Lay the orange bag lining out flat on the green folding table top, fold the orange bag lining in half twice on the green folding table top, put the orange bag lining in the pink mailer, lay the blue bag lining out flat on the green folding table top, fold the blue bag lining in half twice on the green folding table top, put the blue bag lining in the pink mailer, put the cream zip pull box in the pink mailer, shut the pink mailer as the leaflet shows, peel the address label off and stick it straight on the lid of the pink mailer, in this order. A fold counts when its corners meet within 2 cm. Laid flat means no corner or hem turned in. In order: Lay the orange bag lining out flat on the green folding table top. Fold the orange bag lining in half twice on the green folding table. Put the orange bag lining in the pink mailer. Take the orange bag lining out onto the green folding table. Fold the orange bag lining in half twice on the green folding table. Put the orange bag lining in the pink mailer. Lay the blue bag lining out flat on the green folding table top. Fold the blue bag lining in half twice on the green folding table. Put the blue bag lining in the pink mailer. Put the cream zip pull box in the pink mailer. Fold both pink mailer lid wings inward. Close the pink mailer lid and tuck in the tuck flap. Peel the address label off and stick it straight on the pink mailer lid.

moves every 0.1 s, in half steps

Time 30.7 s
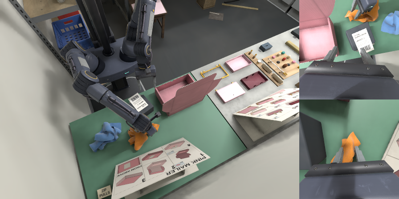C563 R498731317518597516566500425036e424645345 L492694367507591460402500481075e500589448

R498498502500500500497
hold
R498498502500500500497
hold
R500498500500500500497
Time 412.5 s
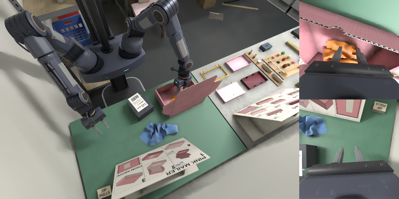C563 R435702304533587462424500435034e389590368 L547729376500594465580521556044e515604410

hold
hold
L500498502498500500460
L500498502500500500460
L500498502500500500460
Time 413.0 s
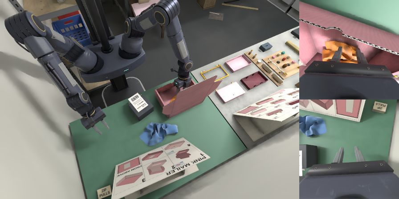C563 R435702304533587462424500435034e389590368 L547730376500593464580521556044e515605410

hold
L498498502500500500460
L498498502500500500472
hold
hold
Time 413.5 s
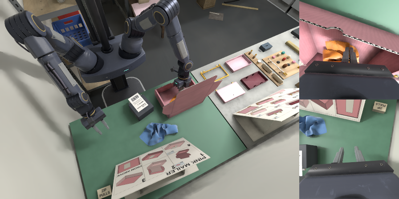C563 R435702304533587462424500435034e389590368 L547730375500593464580521556002e515604410

hold
hold
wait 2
L500474500
L498446500
L496426497
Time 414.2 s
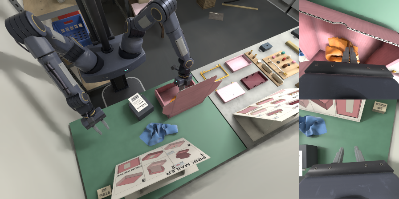C563 R435702304533587462424500435034e389590368 L547723375500593464580521556002e512601411

L496422499498504498500
L494414497497512495500
L492408497495520493500
L488398496491528491500
L486394498490536488500
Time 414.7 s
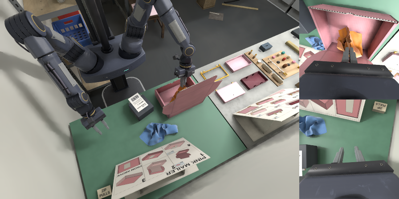C563 R435702304533587462424500435034e389590368 L545699374500591459589519541002e500589422

L484392498488540486500
L483392493488542484500e470466578
L479390491487544480500e474472581
L477394489487546478500e483478584
L476396484487548476500
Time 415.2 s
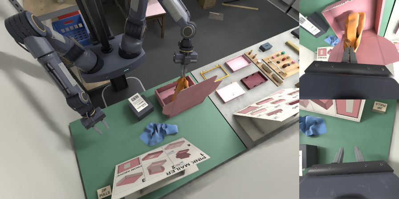C563 R435702304533587462424500435034e389590368 L541671372497587450600504502002e494580444

L474396482486550472500
L472398482484550471500
L472398482484548471500
L472398482486548470500
L470398481487548468500
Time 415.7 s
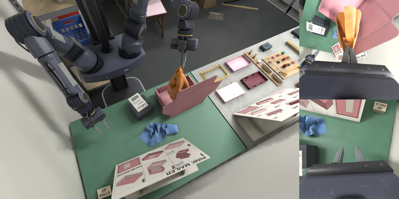C563 R435702304533587462424500435034e389590368 L534645366496581441589476461002e498580466

L470400481487548468500
L473404480487546468500
L473406480487546466500
L473408480485546463500
L473408480485544463500
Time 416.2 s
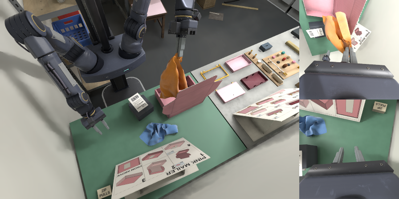C563 R435702304533587462424500435034e389590368 L528621361494575434554447435002e501583472

L473412480487542464500
L475418480489540468500
L478432485490534472500
L487460492492518485500
L494484499497506493500
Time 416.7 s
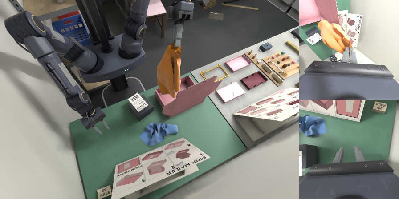C563 R435702304533587462424500435034e389590368 L523605357493571430522433430002e499581469

hold
L498500502500500500500
L498500502
hold
hold
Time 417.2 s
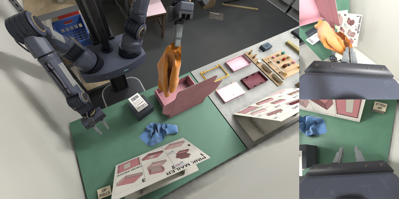C563 R435702304533587462424500435034e389590368 L523605356493571430522433429002e499581469

hold
hold
hold
hold
hold
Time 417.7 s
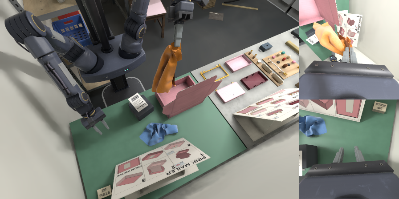C563 R435702304533587462424500435034e389590368 L523605356493571430522433429002e499581469

hold
hold
hold
hold
hold
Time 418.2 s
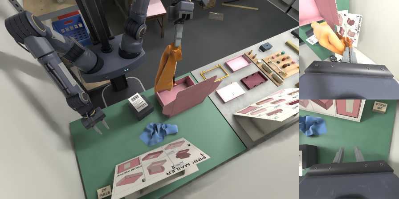C563 R435702304533587462424500435034e389590368 L523605356493571430522433429002e499581469

hold
hold
hold
hold
hold
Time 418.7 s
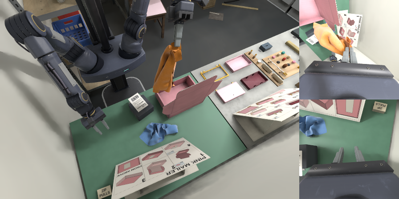C563 R435702304533587462424500435034e389590368 L523605356493571430522433429002e499581469

hold
hold
hold
hold
hold
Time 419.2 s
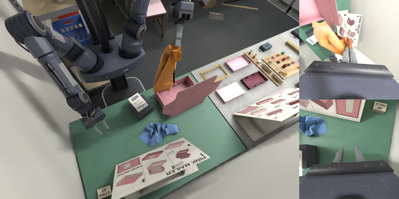C563 R435702304533587462424500435034e389590368 L523605356493571430522433429002e499581469

hold
hold
hold
hold
hold
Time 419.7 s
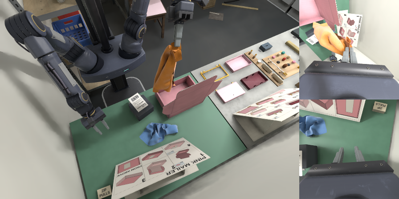C563 R435702304533587462424500435034e389590368 L523605356493571430522433429002e499581469

hold
hold
hold
hold
hold
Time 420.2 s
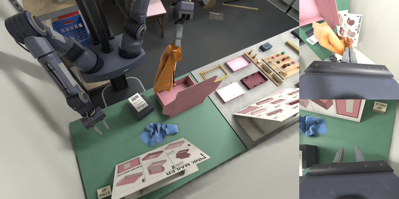C563 R435702304533587462424500435034e389590368 L523605356493571430522433429002e499581469

hold
hold
hold
hold
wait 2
R492490515496508497500 L474496486498514488500
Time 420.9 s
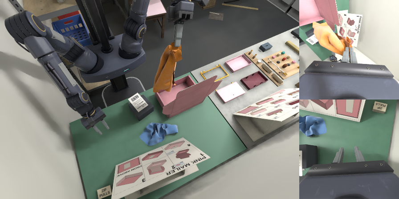C563 R435702304533587462424500435034e389590368 L523605356493571430522433429002e499581469

R484482528491518495500 L448494470494530473500
R478474537487524492500 L425492458494540463500
R478474539487524492500 L421492458494542461500
R478472541487526492500 L418492453492546458500e465488462
R478472541485526494500 L420492452492546458500
